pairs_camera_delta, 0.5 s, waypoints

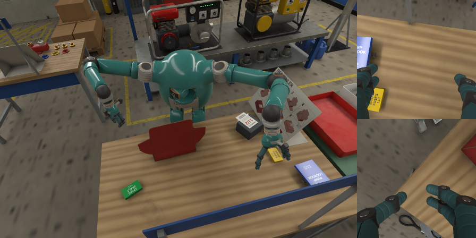R -364 22 1171, 8 68 73, 84 35 -42, 32, tips 0 -25 145, 12 24 147, -12 24 146. L 417 187 873, 20 90 40, -95 28 -15, 126, tips 0 74 145, 12 -72 146, -12 -72 147. Base. Camera 1812, -8 -67 -73

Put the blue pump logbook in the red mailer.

R: position x=+1 y=-1 z=+0 rotation rx=+0.0 ry=+0.0 rz=+0.0 grip=-1 thumb thumb_x=+0 thumb_y=+0 thumb_z=+0 index index_x=+0 index_y=+0 index_z=+0 middle middle_x=+0 middle_y=+0 middle_z=+0 | L: position x=+194 y=+17 z=+37 rotation rx=+0.0 ry=+0.3 rz=+0.5 thumb thumb_x=+0 thumb_y=+0 thumb_z=+0 index index_x=+0 index_y=+0 index_z=+0 middle middle_x=+0 middle_y=+0 middle_z=+0 | base forward=+0 left=+0 turn_left=+0.0
